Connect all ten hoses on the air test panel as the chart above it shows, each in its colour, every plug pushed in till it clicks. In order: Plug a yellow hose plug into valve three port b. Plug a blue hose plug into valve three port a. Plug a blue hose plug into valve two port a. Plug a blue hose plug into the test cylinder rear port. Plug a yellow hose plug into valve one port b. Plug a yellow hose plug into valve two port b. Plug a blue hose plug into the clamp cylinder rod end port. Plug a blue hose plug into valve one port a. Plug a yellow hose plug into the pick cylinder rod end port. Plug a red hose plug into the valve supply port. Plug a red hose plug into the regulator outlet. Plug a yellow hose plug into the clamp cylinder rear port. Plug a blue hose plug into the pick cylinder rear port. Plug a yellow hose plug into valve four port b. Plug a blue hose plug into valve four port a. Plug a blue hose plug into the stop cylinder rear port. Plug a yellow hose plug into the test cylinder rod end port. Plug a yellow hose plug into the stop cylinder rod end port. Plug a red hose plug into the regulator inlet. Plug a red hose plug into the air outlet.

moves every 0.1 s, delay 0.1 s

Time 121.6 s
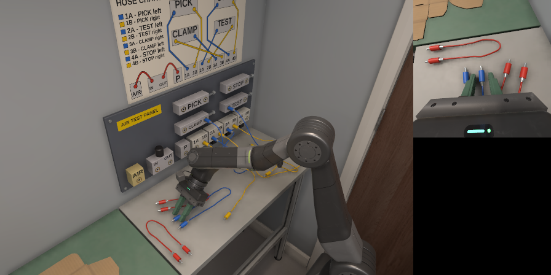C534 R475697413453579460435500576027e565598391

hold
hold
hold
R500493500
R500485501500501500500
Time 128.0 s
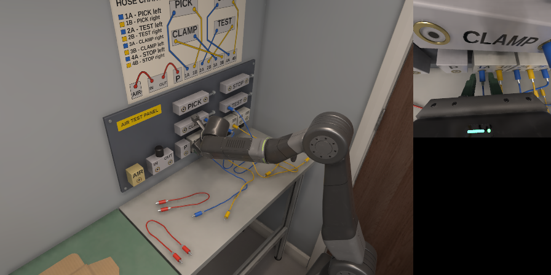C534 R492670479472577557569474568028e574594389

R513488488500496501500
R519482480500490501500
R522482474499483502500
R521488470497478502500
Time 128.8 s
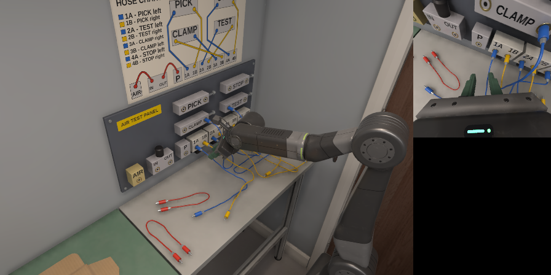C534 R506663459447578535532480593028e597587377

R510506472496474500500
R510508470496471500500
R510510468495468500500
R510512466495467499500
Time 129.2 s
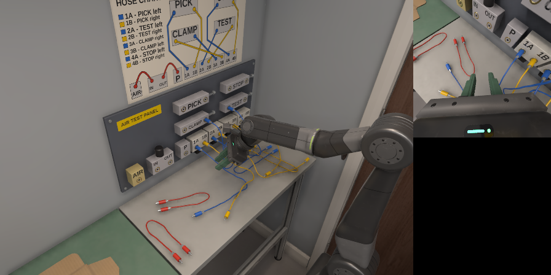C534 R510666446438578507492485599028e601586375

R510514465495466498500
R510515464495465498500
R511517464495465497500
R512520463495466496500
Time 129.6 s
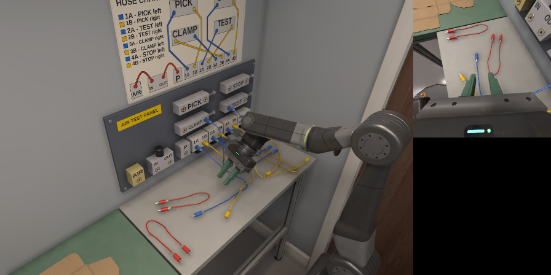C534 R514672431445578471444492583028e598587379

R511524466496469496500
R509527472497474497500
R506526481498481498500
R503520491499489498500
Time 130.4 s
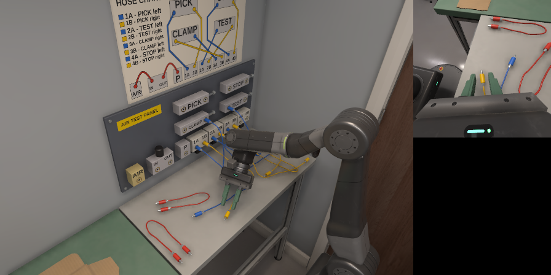C534 R519688417471578445412500547028e586590388

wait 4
R500503499500498500500
R500509499501496500500
R500516499501496500500
R501521499500497499500
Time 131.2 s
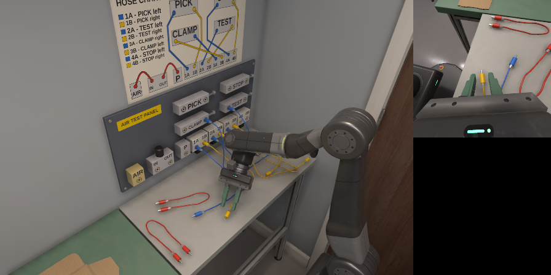C534 R519690416473579445410500544028e585591389

R501518499
R501512500
R501505500
hold
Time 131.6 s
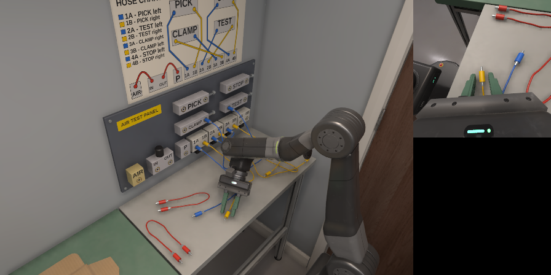C534 R519697416475579444409501541028e581593392

R500500499501500500472
hold
hold
hold
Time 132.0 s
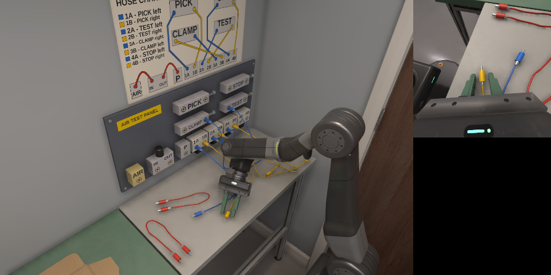C534 R519697416475579444409500541028e581593392

hold
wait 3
R501493500
R501483500500502500500
R500469504500508501500
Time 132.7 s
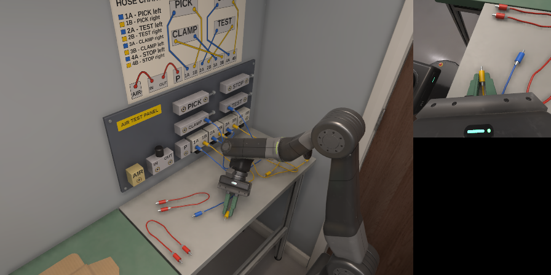C534 R519697416475579444409500541012e581592392

R500458509500514500500
R500452519500521500500
R500451527500526500500
R500453530500529500500
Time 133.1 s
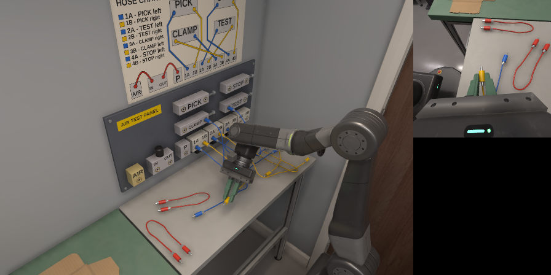C534 R519680421464579451420500559012e591589385

R500455531500530500500
R499458533500531501500
R499460533500532501500
R500461532500533500500
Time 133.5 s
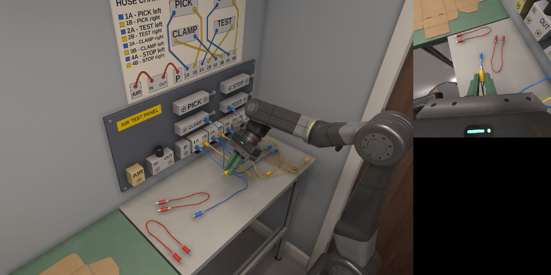C534 R518660435446579472454500589012e601587377

R500461533500533500500
R499461534500532500500
R498461534501532500500
R496462535501532500500
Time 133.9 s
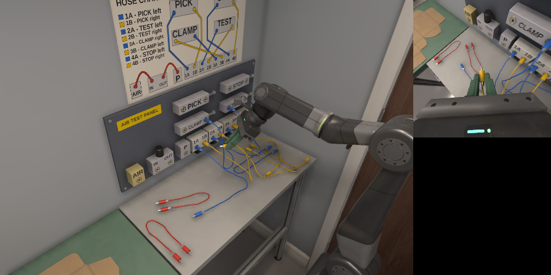C534 R518642450439579501502501600012e606586372

R495463537500532500500
R491465541500530500500
R487467542500528500500
R481479540500524500500
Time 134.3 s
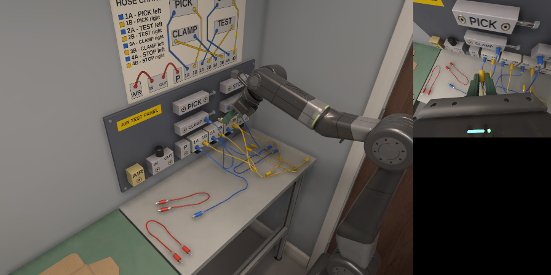C534 R516626467447579529548500588012e602586375

R477490536501518500500
R480499526501511500500
R487502515
R494501506
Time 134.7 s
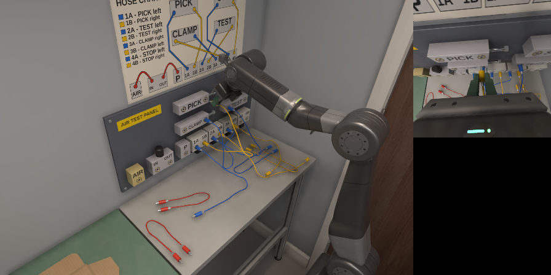C534 R507620482457580543570500571012e589589386

hold
hold
R501499499
hold
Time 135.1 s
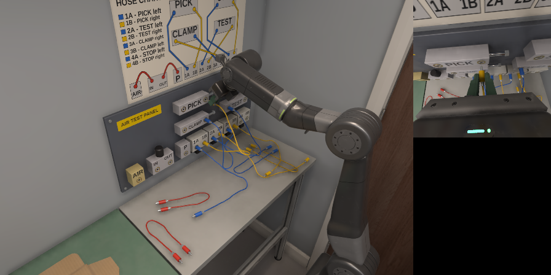C534 R505620484457579543571500571012e587590387

hold
hold
hold
hold
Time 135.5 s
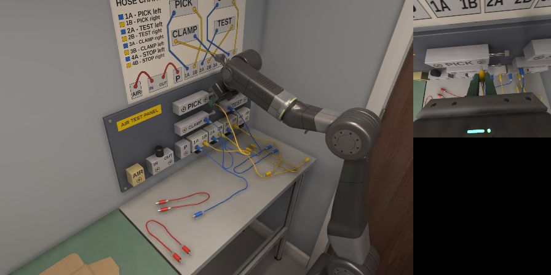C534 R506620484457579543571500571012e587590387

R500499500500501500500
R500499501
R499500502
R498500503
R497499503
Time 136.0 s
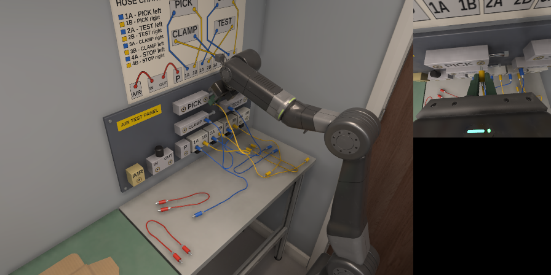C534 R505620485457579543571500570012e587590388

R496499503
R496499503
R497499503
R497499504
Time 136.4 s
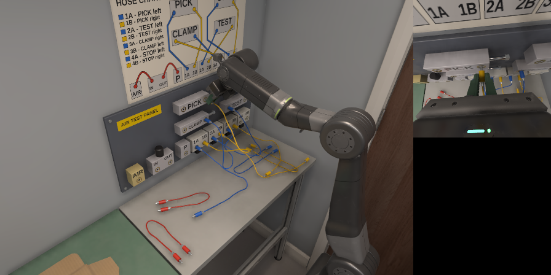C534 R503620486458579543571500570012e585591390

R496499504
R496499504
R495499505
R494500506
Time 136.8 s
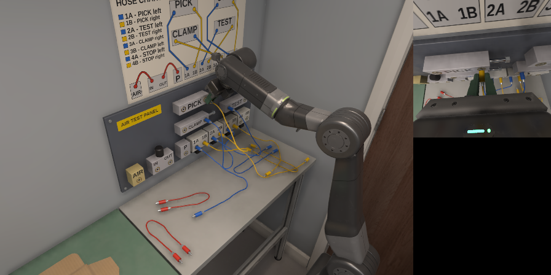C534 R502620487458580543571500570012e583592391

R493500507
R493500507
R500500500501500501500
hold
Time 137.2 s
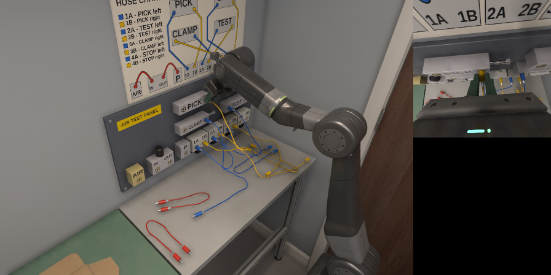C534 R502620488459581542571500570012e581593393

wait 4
R500499500
hold
hold
hold
R501500500500500500516
hold
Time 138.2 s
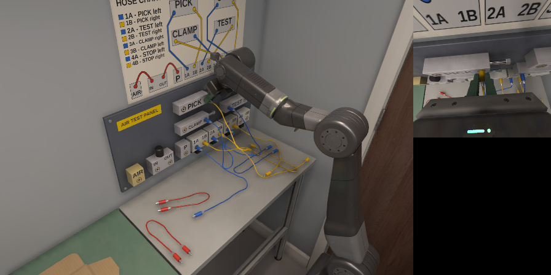C534 R502620488458580543571500570012e582592392

hold
R500499499
R501498498
R503494496501500501500
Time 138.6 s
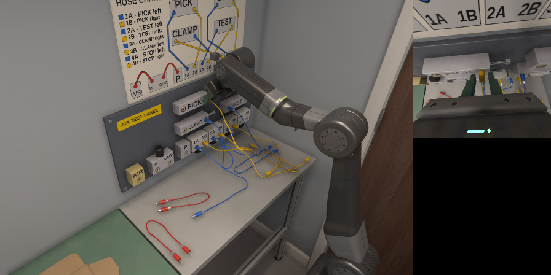C534 R501620488458580543571500570028e582592392

R506488494
R511479487500499501500
R513475481500497500500
R507485473500495500500
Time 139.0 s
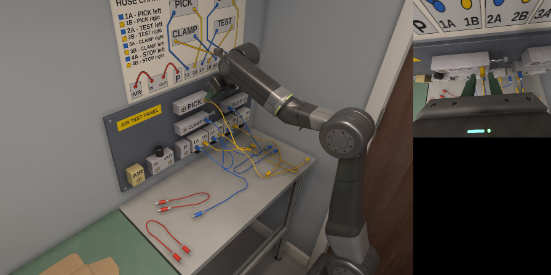C534 R505614484457579543570500571028e585591389

R495503468500493500500
R483521466500489500500
R475534465500485500500
R470541466500482501500
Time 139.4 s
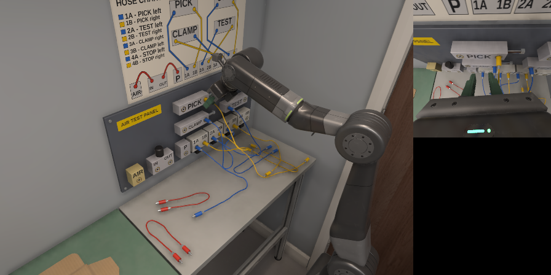C534 R500618471451579537560500580028e590589383

R469544467500480501500
R469545470500479500500
R469545471500479500500
R469545471500479501500
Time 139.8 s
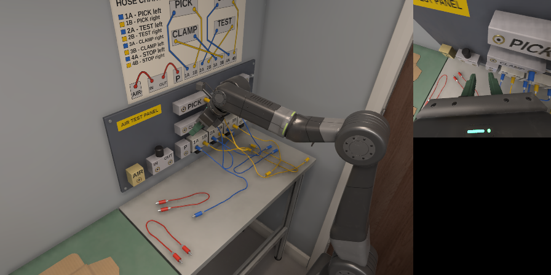C534 R486638457442579521533500594028e589589381

R470545470500479501500
R470546471499479500500
R469546471499479500500
R470547472500481501500
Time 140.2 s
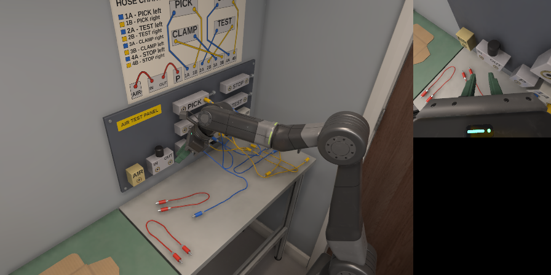C534 R473658444438579501502500600028e581591385

R472548473500483501500
R476546477500485501500
R482542482500488500500
R491532489500493500500
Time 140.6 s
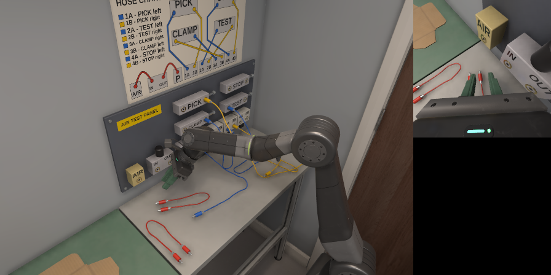C534 R462677434439578487479500598028e567597390

R497521496499497500500
R501510500
hold
hold
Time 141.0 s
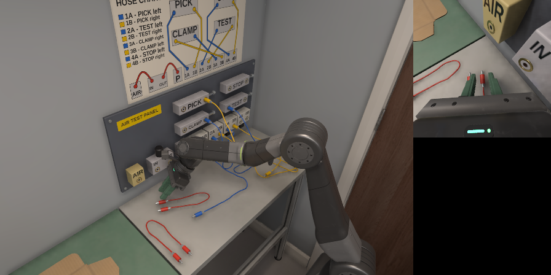C534 R459688431440578482473501596028e562600392

hold
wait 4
R501503499501500500500
R502508499
R502516499501499500500
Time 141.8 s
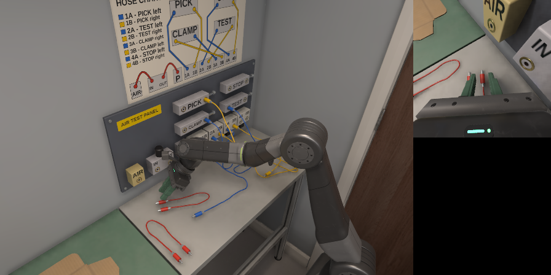C534 R459689431440579483473500596028e562600392

R501520500
R501517500
R501511500
R501505499
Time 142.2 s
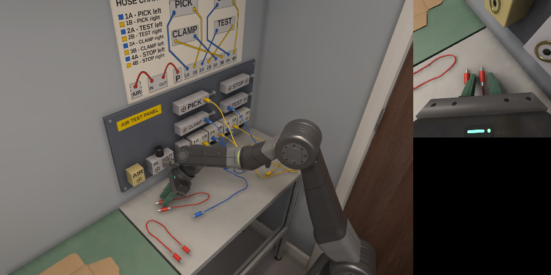C534 R459696431441579483472500596028e559602393

hold
R501500500500500500503
R501500500500500500472
hold
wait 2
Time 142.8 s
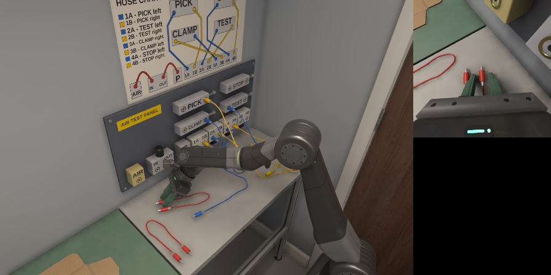C534 R459697431441579483472500596025e559602394

hold
hold
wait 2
R500493500
R501484500500502500500
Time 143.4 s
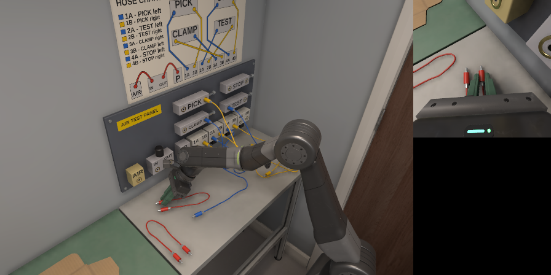C534 R459697431441579483472500596012e559602394

R505472501500507500500
R511464504500512500500
R523463511501519500500
R534467517501525500500
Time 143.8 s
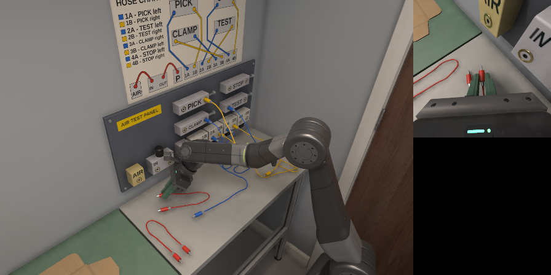C534 R460689432440579487479500598012e565598390

R541473520500529501500
R543480522500531500500
R542483523500530500500
R540485524501529500500
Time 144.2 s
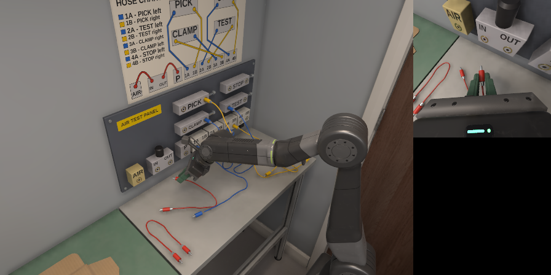C534 R478675441440579515523500597012e581591381

R534487529501527500500
R524490533500524500500
R507497533500520499500
R491502531500515499500
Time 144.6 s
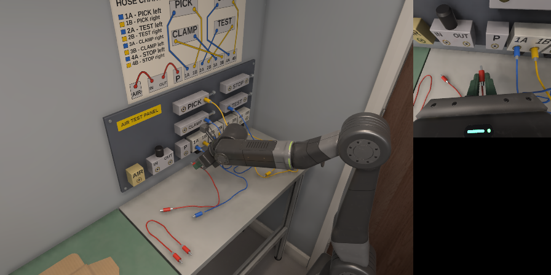C534 R492669453450578537559500580012e589588379

R485503523501509500500
R489503514
R495501506
R499500502
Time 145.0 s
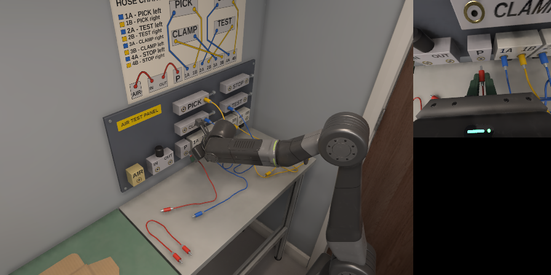C534 R488670463457579544571499571012e580591384

hold
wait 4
R500499500
R499499501499501500500
R498499502
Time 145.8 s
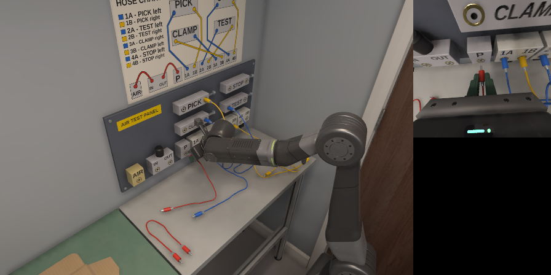C534 R487670464457578545571499571012e579591384

R498499502499500500500
R498499502
R498499503
R498499503
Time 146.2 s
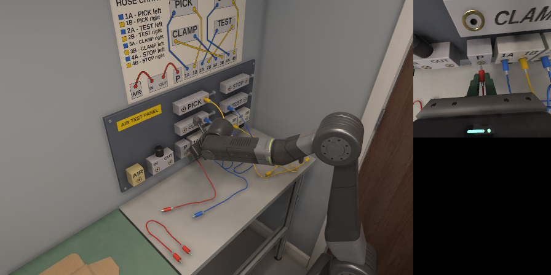C534 R486670465457579544571500570012e578592385

R497499503
R497499503
R497499503
R497499503
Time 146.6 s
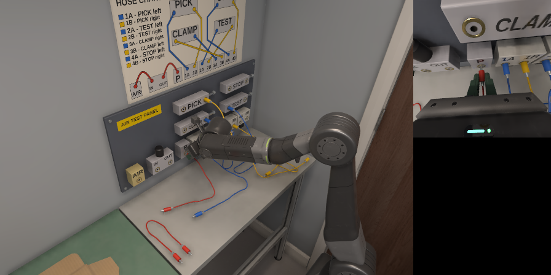C534 R484670467457579544571500570012e576593386

R497499503
R496499504
R496499504
R495499504
